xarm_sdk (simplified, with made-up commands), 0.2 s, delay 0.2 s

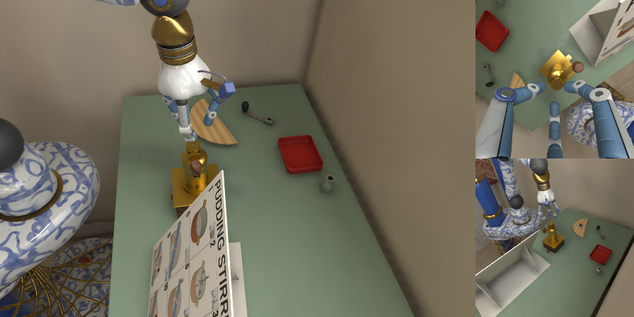R 359 -284 257, 8 -7 -99, -95 31 -10, 35, tips 0 -26 146, 22 13 147, -22 13 147. Base. Camera 83 -666 699, 48 45 -75, 72 -69 4
arm.set_servo_cartesian([359.3, -283.7, 257.0, -174.5, -2.5, -108.3])
arm.set_gripper_position(212)
arm.move_thumb(0.0, -26.1, 146.3)
arm.move_index(22.2, 12.7, 146.9)
arm.move_middle(-22.2, 12.7, 146.9)
base.move(0.0, 0.0, 0.0)

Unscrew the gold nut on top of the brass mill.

arm.set_servo_cartesian([359.9, -284.1, 232.7, -179.8, -0.2, -110.5])
arm.set_gripper_position(213)
arm.move_thumb(0.0, -26.2, 146.3)
arm.move_index(22.5, 12.9, 147.0)
arm.move_middle(-22.5, 12.9, 147.0)
base.move(-0.1, 0.0, 0.0)
